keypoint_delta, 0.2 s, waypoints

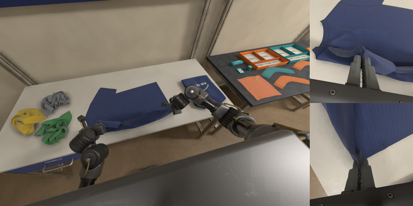R 125 691 445, -9 93 37, -24 -38 89, 3. L -331 617 279, -18 73 66, 96 0 26, 6. Base. Head -14 54. Camera 1602, 0 81 58, 100 0 0

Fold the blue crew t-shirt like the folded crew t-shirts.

R510501478495495513497497504 L511500464504499501495499499 B500500500
